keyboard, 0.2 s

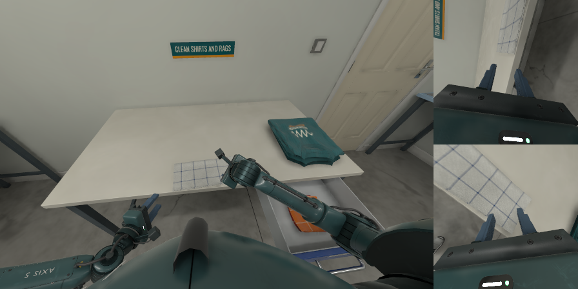R 46 487 368, -17 76 63, 50 -48 72, 47. L -227 527 249, 18 37 91, 6 92 -39, 40. Base. Head -7 43. Camera 1380, 0 68 73, 100 0 0

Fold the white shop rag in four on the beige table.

R> a20 f1 w7 k5 e6 j2 z3 L> a5 f1 s2
